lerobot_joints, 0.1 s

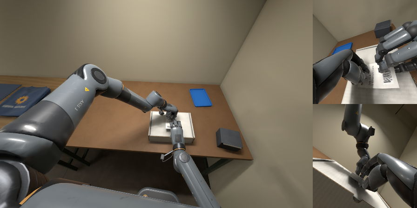R joints -18 12 -36 110 88 23 -88, 493 -32 123, 78 13 -61, 60 10 79, 24, tips 17 26 124, 25 67 125, 6 67 125, -14 67 121. L joints 85 28 -131 73 25 16 88, 567 -27 99, -18 -9 -98, -50 87 1, 0, tips 14 -42 121, 24 -49 124, 6 -45 63, -14 -43 56. Torso joints 834. Base. Head 9 49. Camera 125 12 746, 65 10 -75, 15 -99 0
{"right_j1.pos": -18.4, "right_j2.pos": 11.8, "right_j3.pos": -35.9, "right_j4.pos": 110.1, "right_j5.pos": 88.0, "right_j6.pos": 22.9, "right_j7.pos": -88.1, "right_grip.pos": 25, "right_thumb_x.pos": 16.8, "right_thumb_y.pos": 26.4, "right_thumb_z.pos": 123.7, "right_index_x.pos": 25.3, "right_index_y.pos": 66.6, "right_index_z.pos": 124.7, "right_middle_x.pos": 5.6, "right_middle_y.pos": 67.0, "right_middle_z.pos": 124.5, "right_ring_x.pos": -14.4, "right_ring_y.pos": 67.3, "right_ring_z.pos": 121.2, "left_j1.pos": 85.4, "left_j2.pos": 28.2, "left_j3.pos": -131.1, "left_j4.pos": 72.7, "left_j5.pos": 24.7, "left_j6.pos": 16.2, "left_j7.pos": 87.6, "left_grip.pos": 0, "left_thumb_x.pos": 13.8, "left_thumb_y.pos": -41.7, "left_thumb_z.pos": 121.1, "left_index_x.pos": 23.6, "left_index_y.pos": -48.6, "left_index_z.pos": 123.7, "left_middle_x.pos": 5.6, "left_middle_y.pos": -44.9, "left_middle_z.pos": 63.3, "left_ring_x.pos": -13.5, "left_ring_y.pos": -42.6, "left_ring_z.pos": 56.5, "t1.pos": 833.9, "forward.pos": 0.0, "left.pos": 0.0, "turn_left.pos": 0.0, "pan.pos": 8.6, "tilt.pos": 48.8}

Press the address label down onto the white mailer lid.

{"right_j1.pos": -18.1, "right_j2.pos": 11.7, "right_j3.pos": -35.4, "right_j4.pos": 109.9, "right_j5.pos": 88.5, "right_j6.pos": 22.5, "right_j7.pos": -88.4, "right_grip.pos": 26, "right_thumb_x.pos": 16.5, "right_thumb_y.pos": 25.6, "right_thumb_z.pos": 124.0, "right_index_x.pos": 25.3, "right_index_y.pos": 66.7, "right_index_z.pos": 124.7, "right_middle_x.pos": 5.6, "right_middle_y.pos": 67.1, "right_middle_z.pos": 124.5, "right_ring_x.pos": -14.2, "right_ring_y.pos": 66.9, "right_ring_z.pos": 120.6, "left_j1.pos": 84.7, "left_j2.pos": 27.7, "left_j3.pos": -131.1, "left_j4.pos": 71.6, "left_j5.pos": 24.8, "left_j6.pos": 16.7, "left_j7.pos": 87.4, "left_grip.pos": 0, "left_thumb_x.pos": 14.8, "left_thumb_y.pos": -46.9, "left_thumb_z.pos": 118.3, "left_index_x.pos": 23.6, "left_index_y.pos": -44.6, "left_index_z.pos": 121.7, "left_middle_x.pos": 5.6, "left_middle_y.pos": -44.9, "left_middle_z.pos": 63.2, "left_ring_x.pos": -13.4, "left_ring_y.pos": -42.6, "left_ring_z.pos": 56.4, "t1.pos": 833.6, "forward.pos": 0.0, "left.pos": 0.0, "turn_left.pos": 0.0, "pan.pos": 8.7, "tilt.pos": 48.8}
